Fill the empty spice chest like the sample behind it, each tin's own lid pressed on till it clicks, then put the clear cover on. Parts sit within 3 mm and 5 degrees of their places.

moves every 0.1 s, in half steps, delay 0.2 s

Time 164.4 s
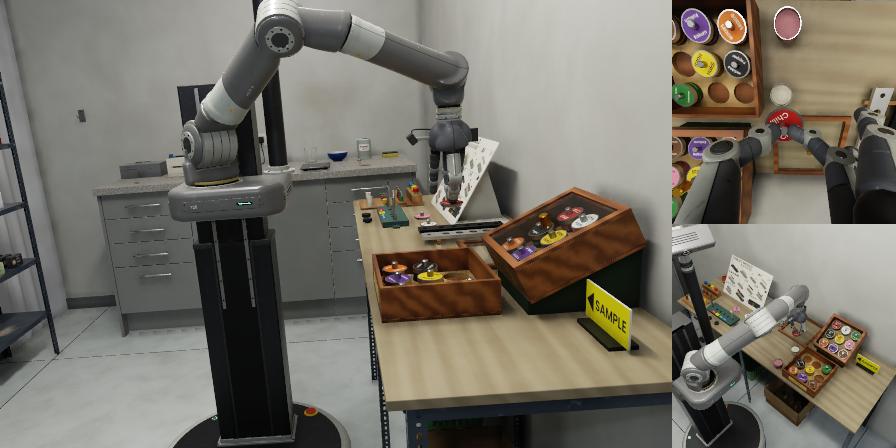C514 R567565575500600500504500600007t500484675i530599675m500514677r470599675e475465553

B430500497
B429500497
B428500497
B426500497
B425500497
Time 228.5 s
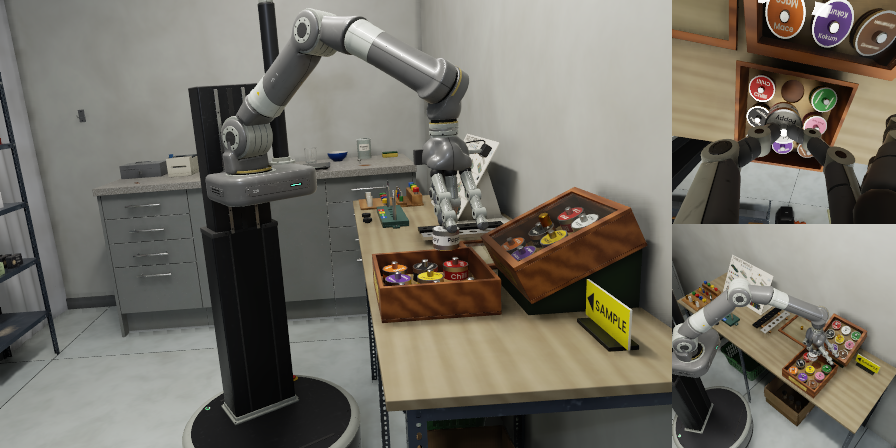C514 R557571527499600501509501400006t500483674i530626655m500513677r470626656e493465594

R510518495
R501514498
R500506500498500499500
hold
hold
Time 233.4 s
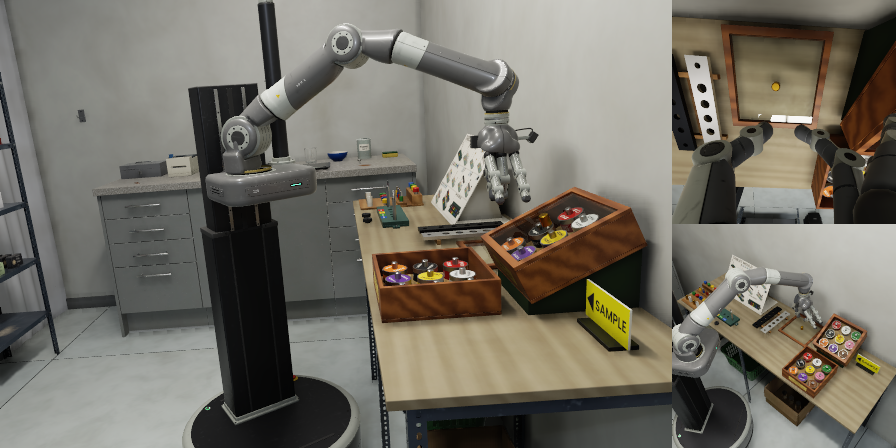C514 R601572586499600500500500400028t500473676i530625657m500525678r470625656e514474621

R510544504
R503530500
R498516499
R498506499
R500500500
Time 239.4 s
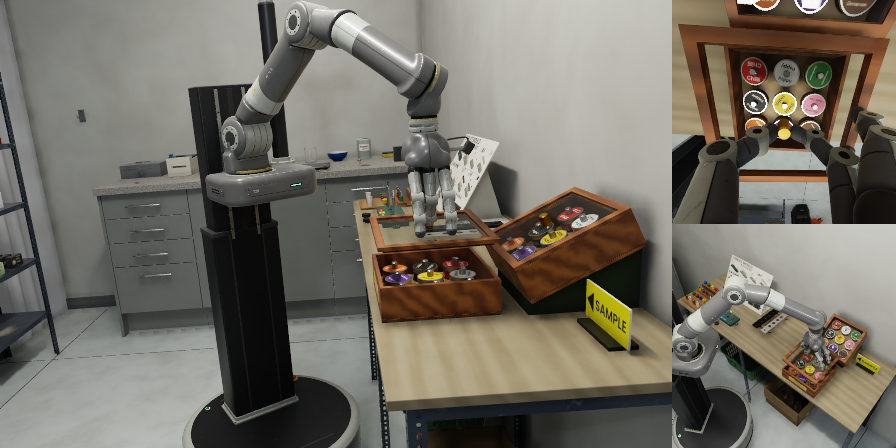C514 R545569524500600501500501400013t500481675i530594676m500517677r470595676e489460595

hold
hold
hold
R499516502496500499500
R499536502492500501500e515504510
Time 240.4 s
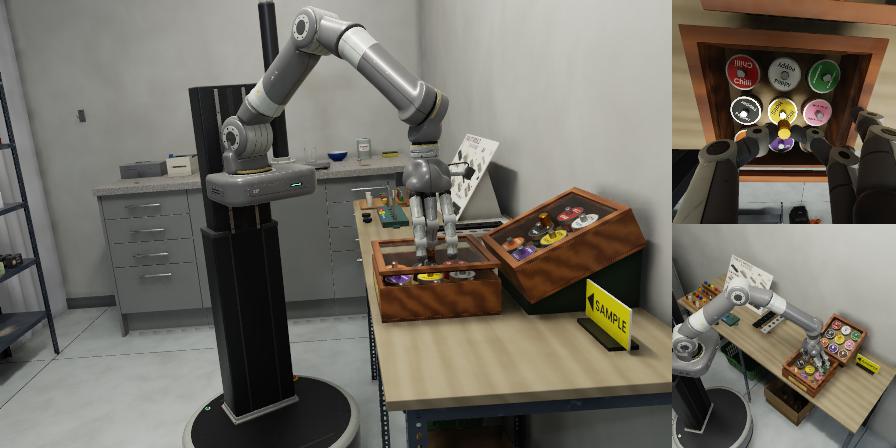C514 R545583524500600496500496400013t500481675i530594676m500517677r470595676e493464595

R500510500
R500510500
R500510500
hold
hold
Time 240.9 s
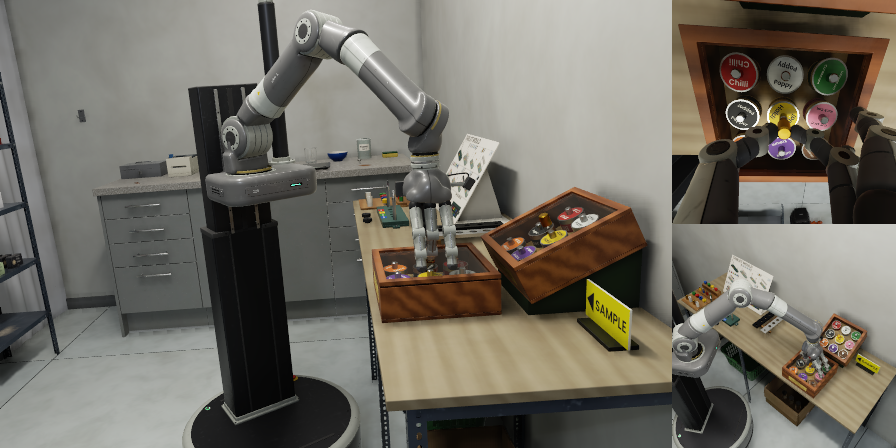C514 R545587524500600497500497400013t500481674i530594676m500517677r470595676e494466594

hold
Rt500514494m500477490
Rt500499500m500499500
R499498502t500499500m500501500
Rt500498500m500502500
R500496500t500497500m500503500
R500494500t500494500i500509496m500506500r500509496
Rt500494500i500517491m500506500r500517491
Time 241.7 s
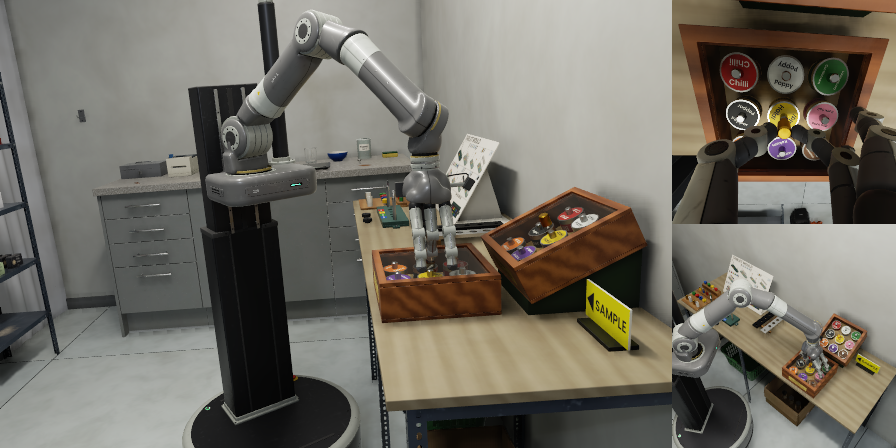C514 R545587525500600496500496400018t500479675i530594676m500520678r470595676e494466594

Rt500495501i500517490r500518489
Ri500516489r500515490
Ri500514490r500513490
R498498499i500511492r500510492
R498486499504500498500i500506495
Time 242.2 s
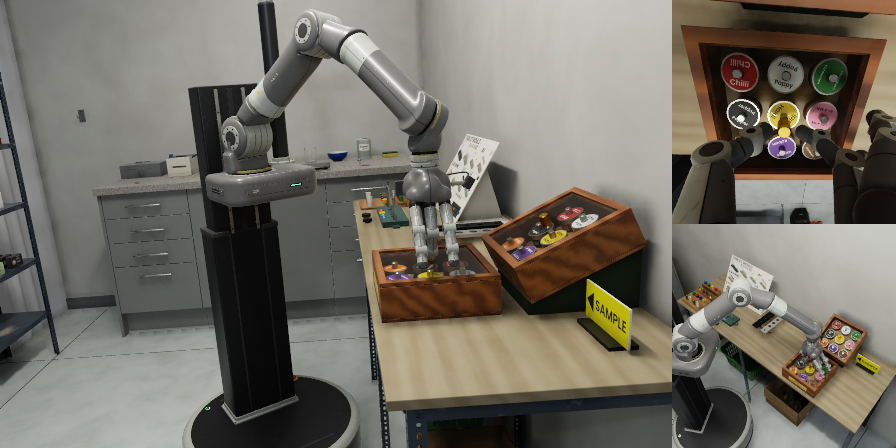C514 R545586525500600496500496400031t500472676i530615664m500526678r470616664e494466594

R500470497507500498500r500504497
R500448500506500500500i500501499
R499432502i500503497
R500424500
R500428500
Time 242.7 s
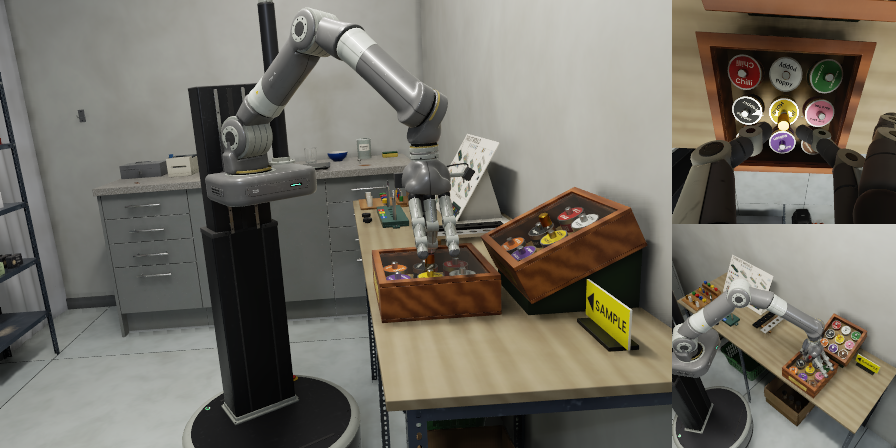C514 R545580524501600500500500400031t500472676i530622660m500526678r470624657e492464594

R500440500r500502498
R500450500
R500464500i500504496
R500476500
R500488500
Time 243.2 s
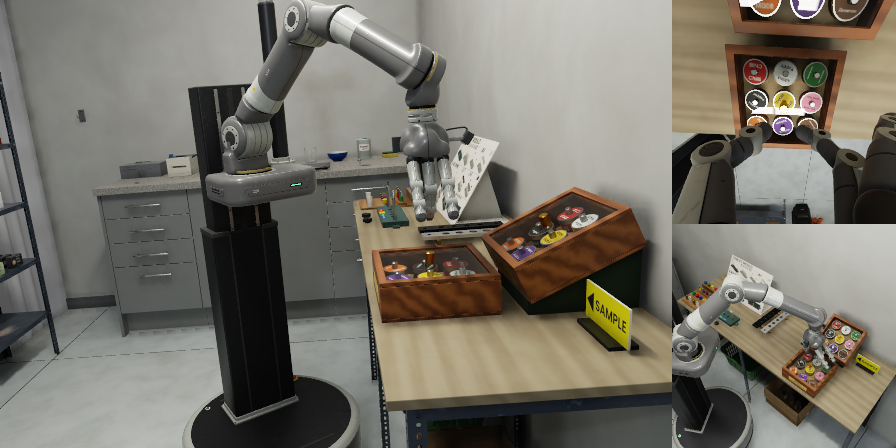C514 R545562525501600500500500400031t500472676i530622659m500526678r470623659e488458598

hold
hold
hold
hold
hold
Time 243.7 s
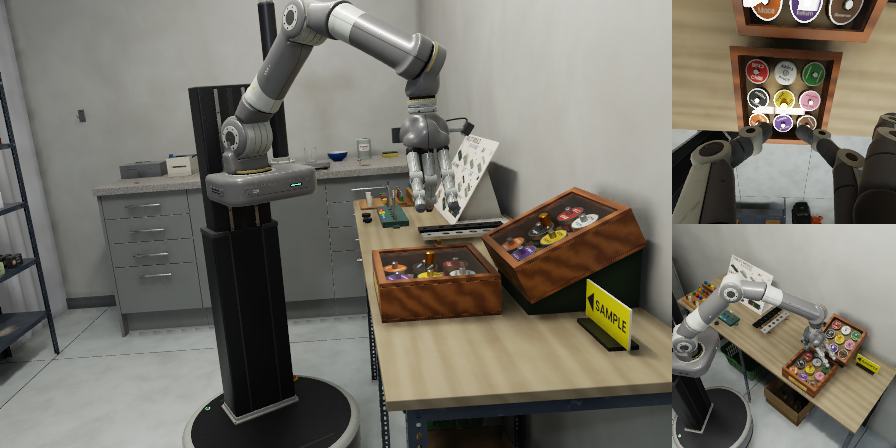C514 R545559525500600500500500400031t500472676i530622659m500526678r470623659e487457598

hold
hold
hold
hold
hold
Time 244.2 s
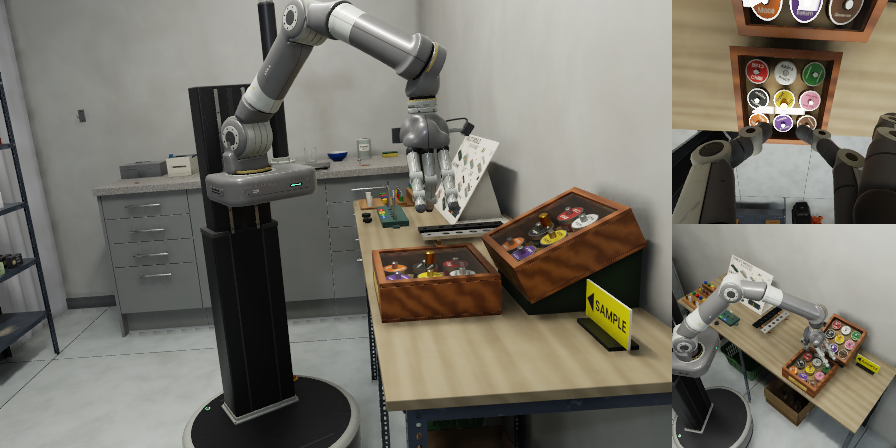C514 R545559525500600500500500400031t500472676i530622659m500526678r470623659e487457598

done
